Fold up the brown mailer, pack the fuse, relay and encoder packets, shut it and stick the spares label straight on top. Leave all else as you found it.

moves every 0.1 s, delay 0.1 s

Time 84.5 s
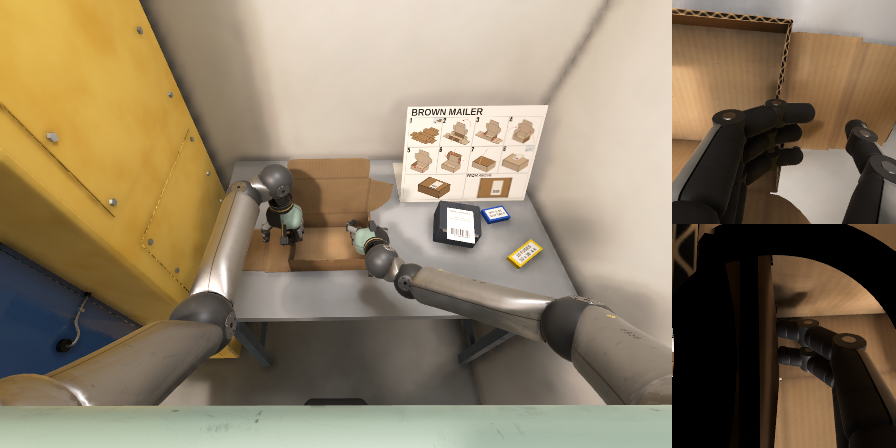C554 R522684380492560580401500490004t500478646i523501640m500500634r477533647e594615284 L469682369500600500400500498044t500569645i523515627m500508633r477512629e450620287 E500554

hold
hold
hold
hold
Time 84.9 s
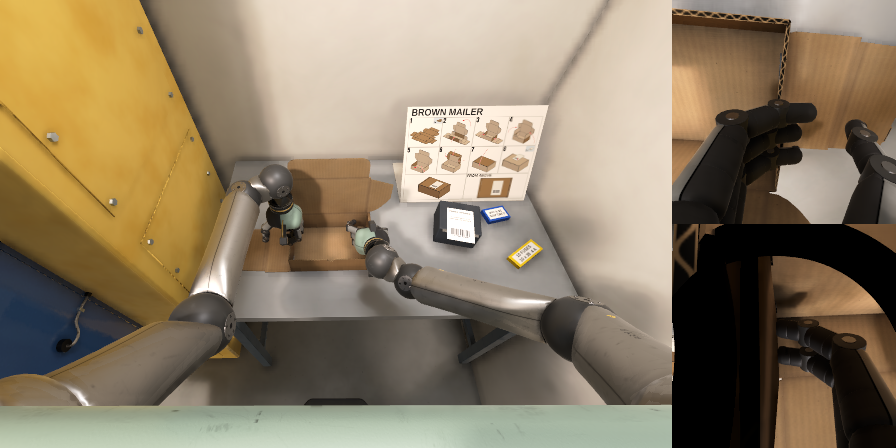C554 R522684380492560580401500489004t500478646i523501640m500500634r477533647e595615284 L469682369500600501400500498044t500569645i523515629m500508633r477511630e450621287 E500554

hold
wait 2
R502506500
R502511500
R502515500
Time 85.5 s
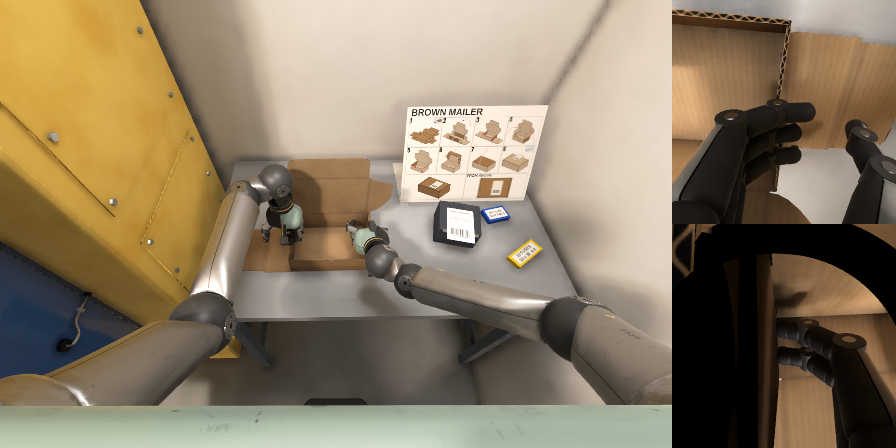C554 R522685380492560580401500490004t500478646i523501640m500500634r477533647e594615284 L469682369500600501400500498044t500569645i523515630m500508633r477510630e450621287 E500554

R502518500
R502521499
R503523499 Li500491504r500499503
R503525499
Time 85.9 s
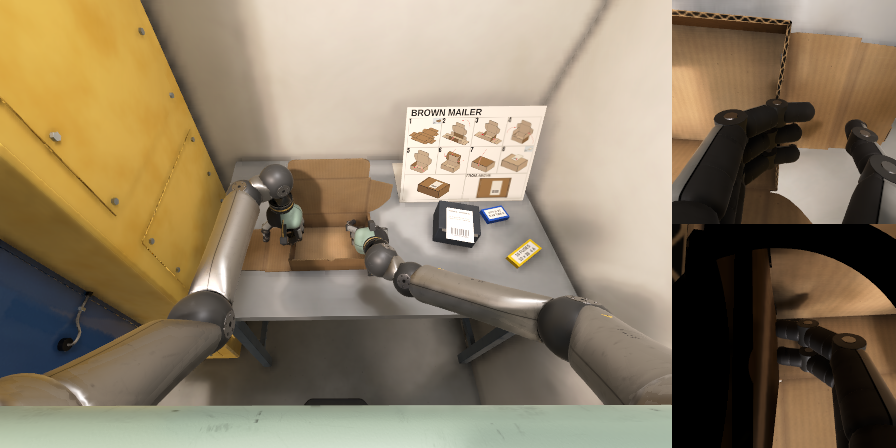C554 R522685381492560579401500490004t500478646i523500640m500499634r477533647e594616286 L469682370500600501400500498044t500569645i523514630m500508633r477509632e449620289 E500554

R503525499
R503525499 Li500490506r500498504
Li500490507r500496504
Li500492506r500494505
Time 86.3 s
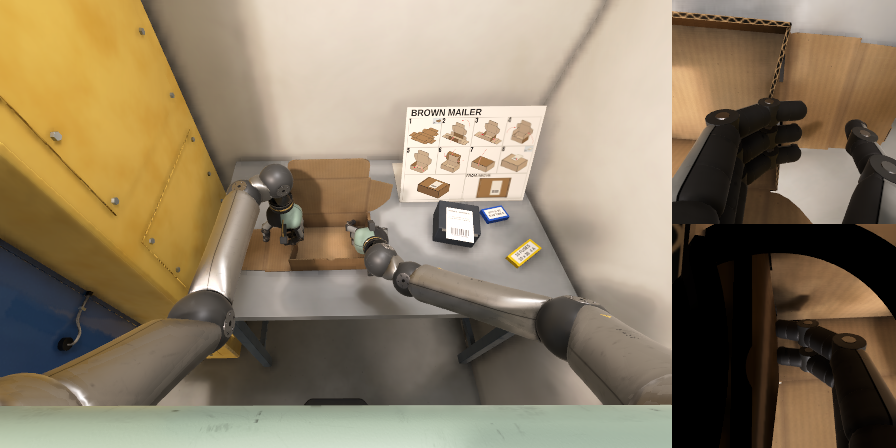C554 R522686382492561579401501490004t500478646i523500640m500499634r477533647e593616286 L469682370500600501400500498044t500569645i523507632m500508633r477510633e449620290 E500554

hold
hold
hold
hold
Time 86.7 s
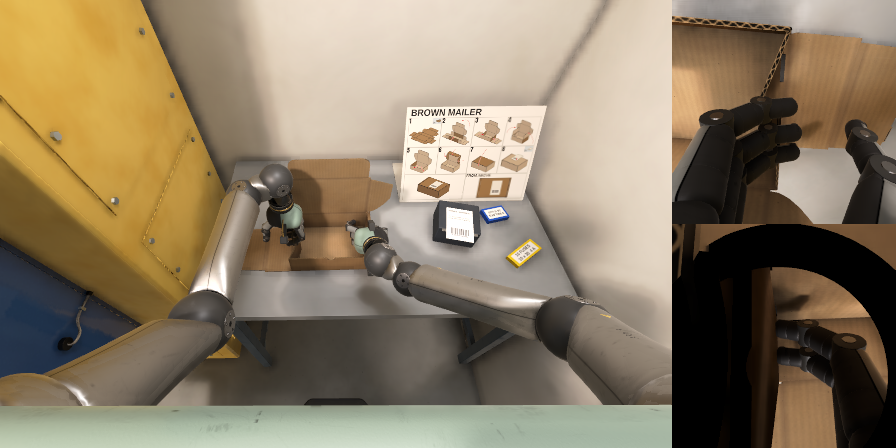C554 R522685382492561579401501490004t500478646i523500640m500499634r477533647e593616286 L469682370501600501400501498044t500569645i523502636m500508633r477509633e449620290 E500554

R503517499t500517494i500492496m500493496 L498502498499500501500t500487500i500478510m500471513r500470513
R503510499t500505499i500498499m500498499 L497494498t500484500i500476510m500470513r500468513
R503503499t500499500i500501500m500500501 L499481500t500482500m500473511r500473510
R503497500m500501500r500501500 L500471500501500500500t500485500
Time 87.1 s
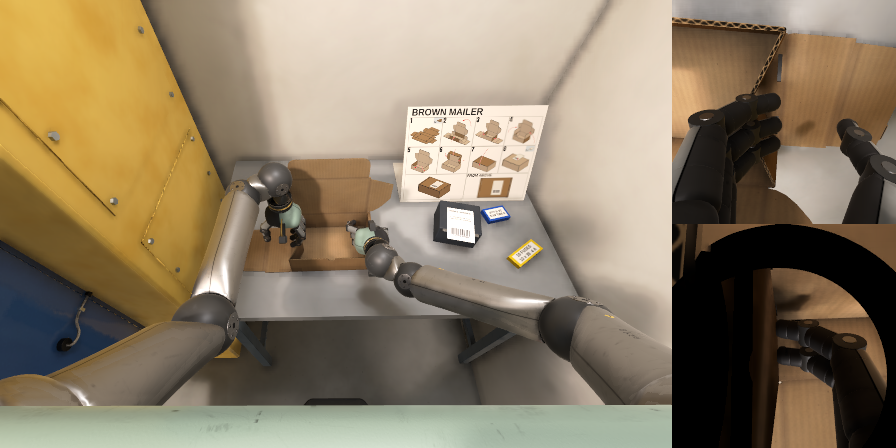C554 R522685380492561579401501489006t500477646i523501640m500500634r477533647e594615284 L468680368500600500400500498055t500558645i523484645m500486645r477486645e451621287 E500554

R505492500m500500499r500499500 L496475502504501500500t500486500
R506489499m500499499 L491484504508502500500t500487500
R507492498t500501499i500502501m500503502r500498500 L488491504508502501500t500488499
R510496498m500503503r500497500 L486495503507502502500t500489499
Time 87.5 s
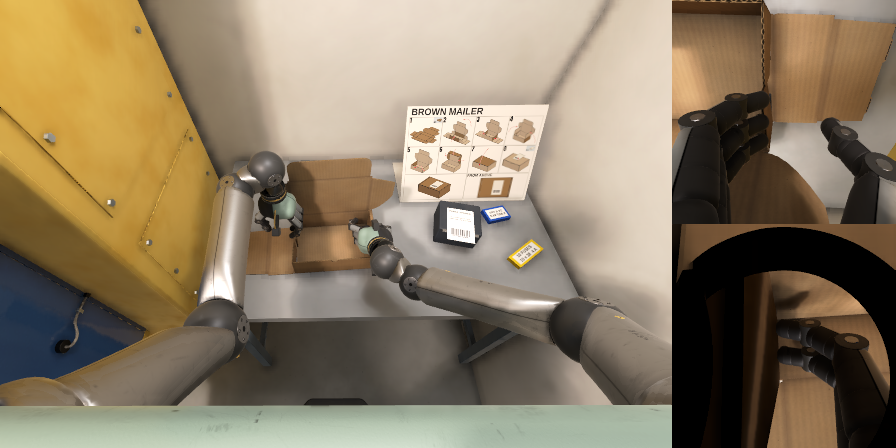C554 R524682379489557581401500487009t500475646i523502641m500501634r477533647e597614282 L465670369500600508400500500048t500543645i523478646m500478646r477478646e455621284 E500554

R515499499i500502501m500504503r500497500 L486498502506501502500t500489500
R520499500m500502501r500497500 L488500500504500503500t500488500
R524499500m500500499r500497500 L489500498503499503500t500488500
R524499499m500499499r500497500e515492497 L491501497503498501500t500496499i500503499m500502499r500502499
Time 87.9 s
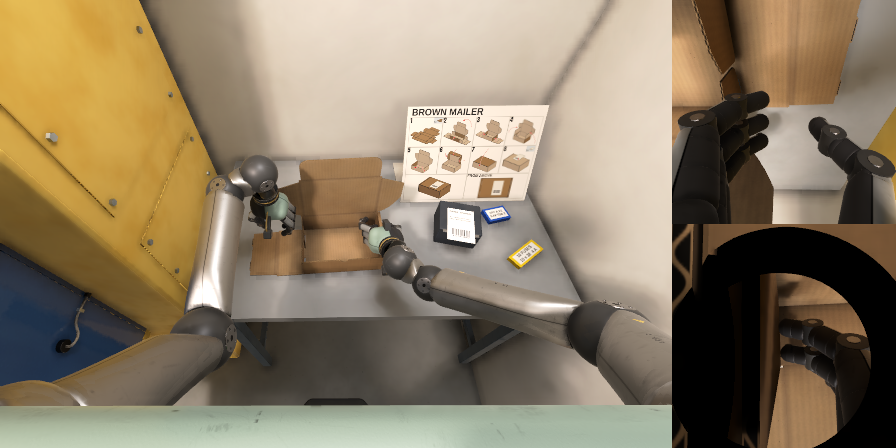C554 R532681379489556582401500487011t500476645i523505642m500505637r477530647e602613281 L460670371496599516400496501036t500531645i523478646m500478646r477478646e450624281 E500554

R521499499r500496500e513492498 L490504497504497499500t500499500i500499500m500499500r500499500
R515498500 L491506498504497497500t500498500i500499500m500499500r500499500
R506493499499501500500i500499499r500497500 L491507499506498494500t500496499i500500501m500501500r500501500
R497487497496501500500r500497500 L491508500507498492500t500489497i500505499m500505499r500505499
